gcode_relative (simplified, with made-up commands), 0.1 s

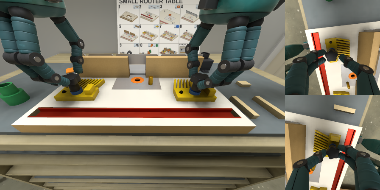R 366 -120 88, 0 0 -100, -97 -23 0, 25, tips 0 -22 145, 12 20 146, -12 20 146. L 369 150 97, 0 0 -100, 99 -17 0, 34, tips 0 26 145, 12 -25 147, -12 -25 147. Base. Head 0 38. Camera 189 0 178, 79 0 -62, 0 -100 0

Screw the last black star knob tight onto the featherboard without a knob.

T1 G91 G1 X0.0 Y0.0 Z0.0 A-0.1 B0.0 C-12.8 S10.7
T2 G91 G1 X0.0 Y0.0 Z0.0 A0.0 B0.0 C12.8 S34.2
